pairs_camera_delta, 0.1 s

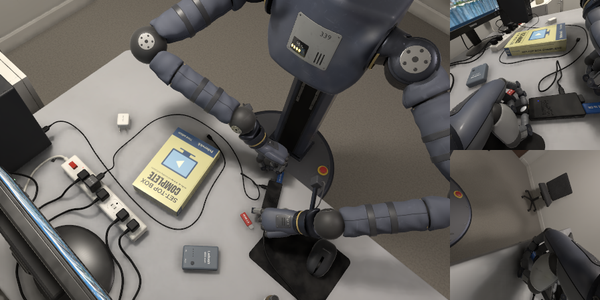R 141 66 1148, -5 77 63, 100 4 3, 0, tips 19 41 106, 20 50 107, 7 45 63, -10 43 56, -22 42 51. L 121 185 1083, -12 14 98, 99 3 12, 6, tips 15 -32 107, 23 -61 109, 6 -45 63, -10 -44 56, -22 -42 51. Base. Camera 1028, 7 -47 -88

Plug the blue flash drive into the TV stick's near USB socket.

R: position x=+1 y=-7 z=+0 rotation rx=+0.2 ry=+0.3 rz=+0.1 thumb thumb_x=+0 thumb_y=+4 thumb_z=-3 index index_x=+1 index_y=-1 index_z=-2 middle middle_x=+0 middle_y=-1 middle_z=+4 ring ring_x=+0 ring_y=-2 ring_z=+3 little little_x=+1 little_y=-1 little_z=+2 | L: position x=-1 y=+2 z=-2 rotation rx=-0.1 ry=-0.1 rz=+0.1 grip=-6 thumb thumb_x=+2 thumb_y=-1 thumb_z=+0 index index_x=+2 index_y=+2 index_z=-1 middle middle_x=+0 middle_y=+0 middle_z=+0 ring ring_x=+0 ring_y=+0 ring_z=+0 little little_x=+1 little_y=+1 little_z=+1 | base forward=+0 left=+0 turn_left=+0.0
